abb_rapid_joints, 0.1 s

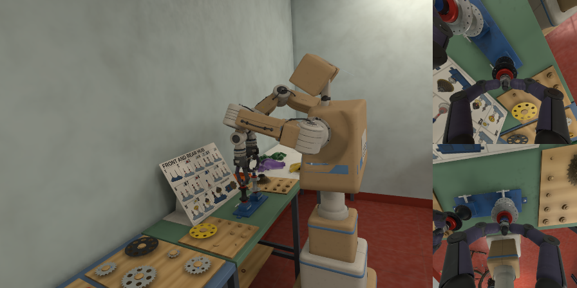R joints 119 -7 -126 84 -53 32 -77, 404 -57 971, 0 0 -100, -18 -98 0, 13, tips 0 -16 129, 0 14 130. L joints 108 -1 -112 82 -70 20 138, 405 73 951, 0 0 -100, -82 57 0, 15, tips 0 17 129, 0 -15 130. Torso joints 519. Base. Camera -199 1174 1426, 54 -81 -20, -84 -53 -11
T_ROB_R: MoveAbsJ [119.5,-7.3,-125.7,84.1,-53.3,31.8,-77.0], vmax, fine, tool0;
T_ROB_R: g_MoveTo 13.4;
T_ROB_R: Set_thumb [0.0,-15.6,129.4];
T_ROB_R: Set_index [0.0,14.5,130.2];
T_ROB_L: MoveAbsJ [108.4,-1.2,-112.4,82.0,-70.0,20.1,138.4], vmax, fine, tool0;
T_ROB_L: g_MoveTo 14.8;
T_ROB_L: Set_thumb [0.0,16.6,129.3];
T_ROB_L: Set_index [0.0,-14.8,130.3];
Set_torso [519.0];
Set_base [0.0,0.0,0.0];

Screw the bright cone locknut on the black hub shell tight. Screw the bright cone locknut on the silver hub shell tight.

T_ROB_R: MoveAbsJ [116.4,-5.2,-120.2,83.1,-60.0,28.8,-52.5], vmax, fine, tool0;
T_ROB_R: g_MoveTo 0.5;
T_ROB_R: Set_thumb [0.0,-4.6,122.4];
T_ROB_R: Set_index [0.0,-4.6,118.2];
T_ROB_L: MoveAbsJ [110.7,-1.8,-116.0,83.5,-65.8,22.1,112.7], vmax, fine, tool0;
T_ROB_L: g_MoveTo 0.0;
T_ROB_L: Set_thumb [0.0,9.6,125.3];
T_ROB_L: Set_index [0.0,-1.8,122.2];
